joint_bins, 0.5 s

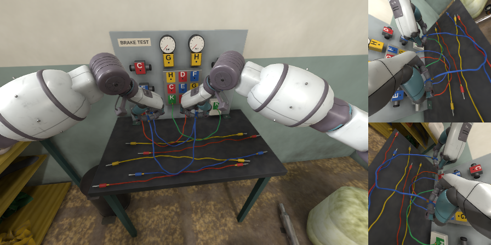R joints 106 43 -65 112 66 -72 -15, 762 -80 192, 35 -23 -91, 32 94 -11, 0, tips 24 43 133, 27 71 135, 8 56 78. L joints 104 47 -63 115 62 -75 -8, 749 123 193, 31 27 -91, -46 88 11, 0, tips 24 -43 133, 27 -70 136, 9 -56 79. Torso joints 314. Base. Head -2 38. Camera 254 -4 556, 79 -3 -62, -4 -100 0

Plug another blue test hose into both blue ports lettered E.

130 99 137 56 178 147 29 0 129 132 126 129 124 125 128 128 128 129 118 139 59 190 155 17 0 128 124 126 129 132 126 128 128 128 129 128 128 128 128 128
